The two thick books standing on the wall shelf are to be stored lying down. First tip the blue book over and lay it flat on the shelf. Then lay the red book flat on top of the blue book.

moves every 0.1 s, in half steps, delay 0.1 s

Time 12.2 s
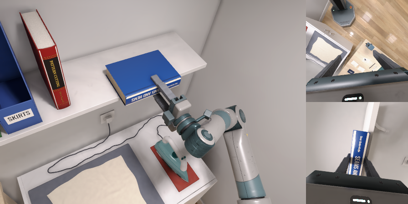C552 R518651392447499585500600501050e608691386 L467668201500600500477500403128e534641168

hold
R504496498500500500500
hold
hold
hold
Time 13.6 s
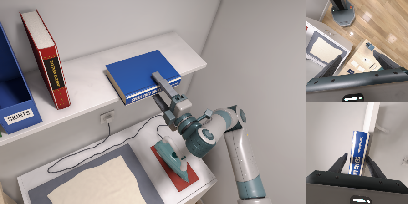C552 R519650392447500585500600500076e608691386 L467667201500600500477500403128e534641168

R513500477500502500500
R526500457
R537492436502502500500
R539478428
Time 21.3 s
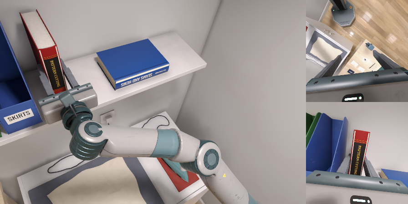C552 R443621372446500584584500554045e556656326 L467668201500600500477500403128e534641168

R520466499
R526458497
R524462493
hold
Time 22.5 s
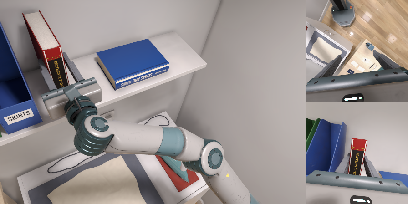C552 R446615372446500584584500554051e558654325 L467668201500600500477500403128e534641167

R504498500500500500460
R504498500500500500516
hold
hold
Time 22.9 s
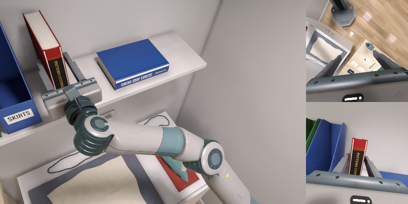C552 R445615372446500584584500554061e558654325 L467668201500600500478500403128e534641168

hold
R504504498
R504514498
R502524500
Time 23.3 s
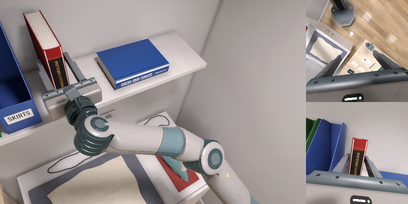C552 R445616372446500584584500554061e558654325 L467668201500600500477500403128e534641168

R502530500
R502528500
R502518500
hold
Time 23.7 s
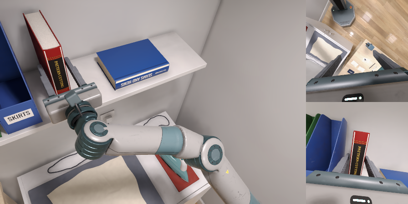C552 R445620372446500584584500554061e559655329 L467668201500600500477500403128e534641168

hold
R504498496500500500460
R504498496500500500460
R504498498500500500460
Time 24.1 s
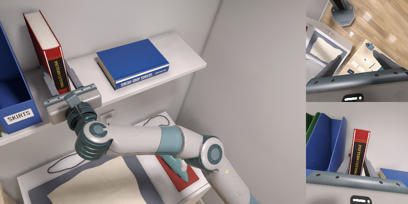C552 R445621372446500584584500554045e559655329 L467668201500600500477500403128e534641168

R504498498500500500490
R504498498500500500490
R504498498500500500490
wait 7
R504496496
hold
hold
R510486498
R516476497
R522464497e503488484
R528458495
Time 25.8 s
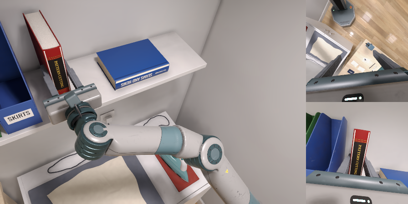C552 R445621372446501584584500554045e559655329 L467668201500600500477500403128e534641168

R524460495
R516468495508500506500
R508480498
hold
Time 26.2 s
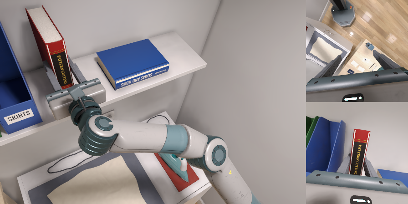C552 R448616372446503584584500554045e561652327 L467667201500600500477500403128e535641167

R504492498
hold
R508490496506500506500
hold
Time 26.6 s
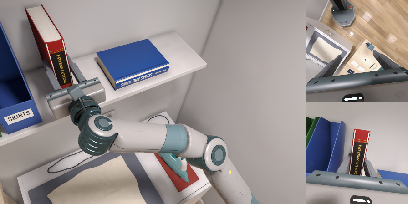C552 R448616372446502584584500554045e561652327 L466668201500600500477500403128e534641168

hold
hold
R518488503501502512500
R537486512495502520500
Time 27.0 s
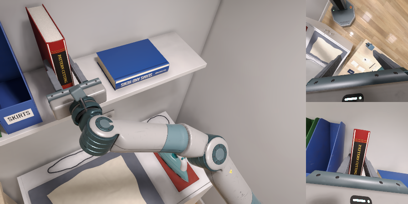C552 R448616372446501584584500554045e561652328 L467667201500600500477500403128e535641167

R561480523489500531500
R582476530484500537500
R594476531482500541500
R597476527480500541500
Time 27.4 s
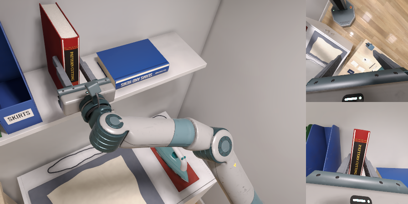C552 R455615375446500584583515553045e568651336 L466668201500600500477500403128e535641167

R593480521480500541500
R593482515480502543500e559500553
R593484513480502543500e559502551
R595486511480502543500e557508551
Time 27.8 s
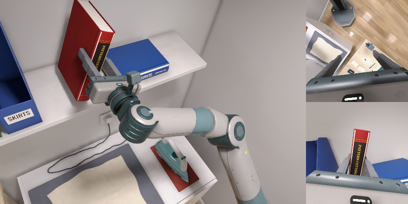C552 R471613380447500585577541549045e580650347 L467667202500600500477500403128e534641168

R595492513478500543500
R593498513478500543500
R587506516480500545500
R581514518480500543500
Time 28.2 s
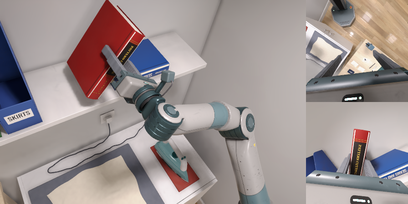C552 R487613383447500585565565540045e591652356 L467667201500600500478500403128e534641168

R575522522480500543500
R569530525478500543500
R565534527480500545500e539544550
R562538529480500543500e538548548
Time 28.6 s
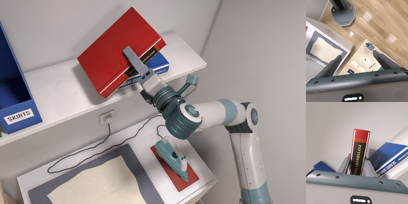C552 R499617388447500585547583529045e600659366 L467668202500600500477500403128e534641168

R559540527480500543500
R555542527478500543500
R551544524478500543500
R547546522478500543500
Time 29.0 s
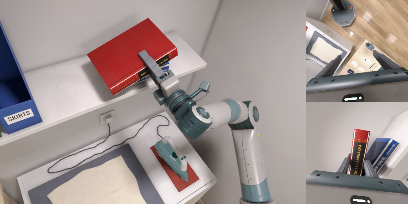C552 R509626393448500585526595516045e607667375 L467667202500600500477500403128e534641168

R541548518482500539500
R535544514486500535500
R522538507491500524500
R512528499
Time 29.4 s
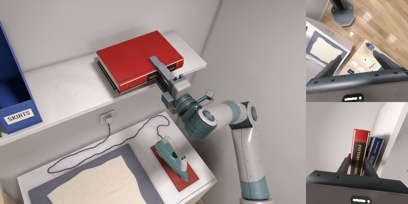C552 R516635398448500585505600503045e612677381 L467668202500600500477500403128e534641168

R506512496
hold
hold
hold
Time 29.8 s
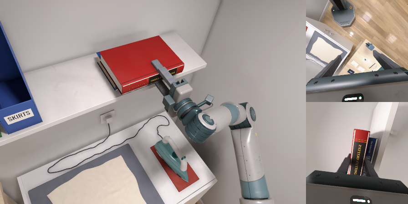C552 R517639398448498585499600502045e613681383 L467667201500600500477500403128e534641168

hold
R502494496504500504500
hold
hold
hold
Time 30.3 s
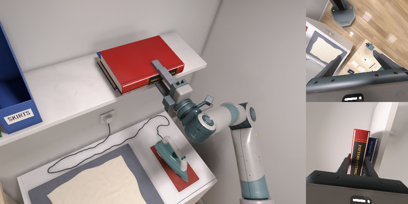C552 R518639398448497586498600502045e613681383 L467668201500600500477500403128e534641168

R502494496504500504500
hold
hold
hold
R502496496500500500526
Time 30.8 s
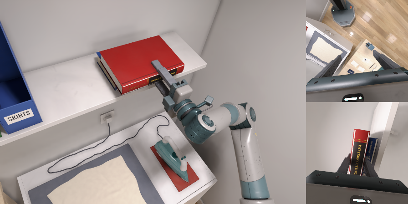C552 R518639398448496585498600503045e613681383 L467668201500600500477500403128e534641168

hold
hold
R502500498500500500500
R506500494498500498500
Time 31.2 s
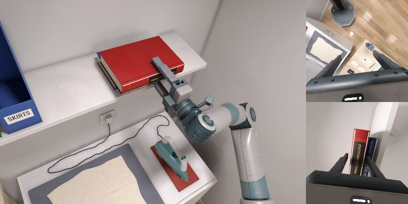C552 R517638398448497585498600503071e613681383 L467668201500600500478500403128e534641168

R515502477494500496500
R526502457
R539498434
R542492424500498500500
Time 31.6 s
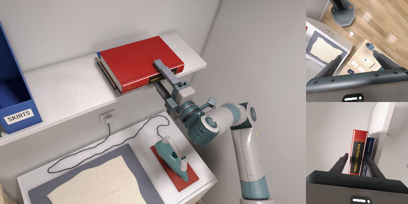C552 R520639394448500585500600500071e613680383 L467668202500600500477500403128e534641168

R530472426
R509454439e481452471
R486442461
R473442481
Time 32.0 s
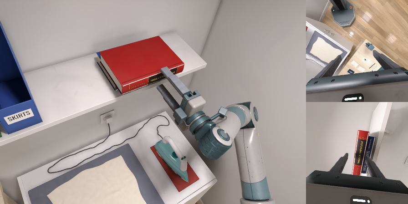C552 R524635383447500585500600500071e612676380 L467667201500600500477500403128e534641168

R472458501
R475476519500500500500
R481490527
R483496531
